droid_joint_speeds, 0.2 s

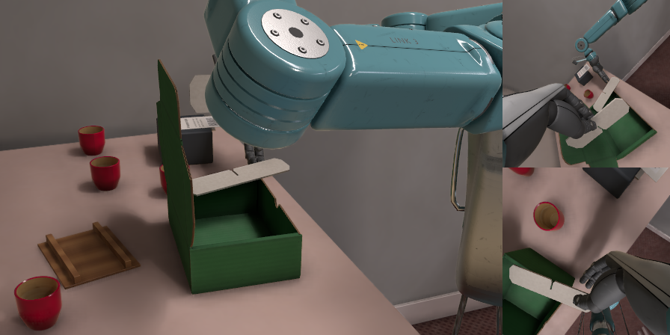R joints 83 0 -68 38 94 -91 83, 540 40 94, -60 70 -38, 27 -27 -92, 24, tips 15 27 125, 21 66 125, 4 66 125. L joints 115 71 -73 123 101 -84 16, 417 260 308, -5 11 -99, -77 63 11, 0, tips 16 -40 124, 22 -51 126, 5 -52 125. Torso joints 257. Base. Camera -68 933 525, 53 -75 -39, -82 -57 0

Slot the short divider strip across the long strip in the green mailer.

[-0.04, -0.13, 0.13, -0.48, 0.17, -0.12, -0.22, 0.75, 0.000, 0.000, 0.000, 0.000, 0.000, 0.000, 0.000, 0.000, 0.000, 0.00, 0.01, 0.00, 0.00, 0.00, 0.00, 0.00, 1.00, 0.000, 0.000, 0.000, 0.000, 0.000, 0.000, 0.000, -0.009, 0.004, 0.000, 0.000, 0.000, 0.00]
